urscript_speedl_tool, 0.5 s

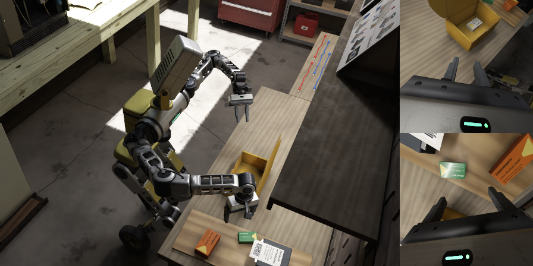R 217 1230 811, 0 100 1, -95 0 -32, 97. L 269 1190 1332, 12 64 -76, -99 0 -16, 35. Base. Camera 1347, 4 70 72, 100 -5 0

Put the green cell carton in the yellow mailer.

speedl(in_tool([0.092, -0.048, 0.070, 0.00, -0.01, 0.54]), a=5) # right
rq_move(22) # right
speedl(in_tool([0.000, 0.000, 0.000, 0.00, 0.00, 0.00]), a=5) # left
rq_move(173) # left
set_base([0.000, 0.000, 0.000])
